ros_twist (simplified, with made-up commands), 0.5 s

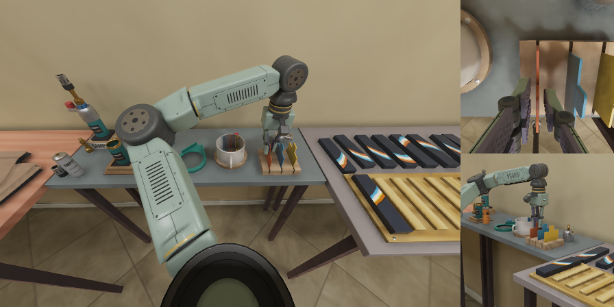R 639 -159 92, 0 0 -100, -2 -100 0, 15. Camera 237 -3 467, 71 -2 -71, -3 -100 0

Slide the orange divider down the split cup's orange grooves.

twist: {linear: {x: 0.000, y: 0.000, z: 0.000}, angular: {x: 0.00, y: 0.00, z: 0.00}}
gripper: {position: 0.000}
